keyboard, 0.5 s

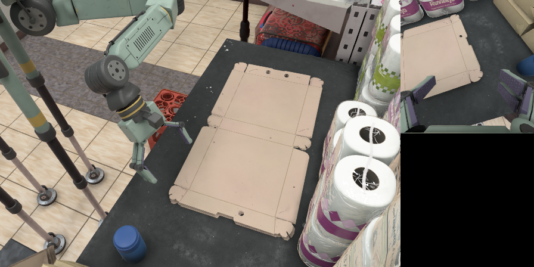R -110 634 442, 45 83 -33, -64 5 -77, 120. Camera 735, -5 77 64, 100 6 0

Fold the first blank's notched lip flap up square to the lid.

> d54 f36 s18 k11 q14 l7
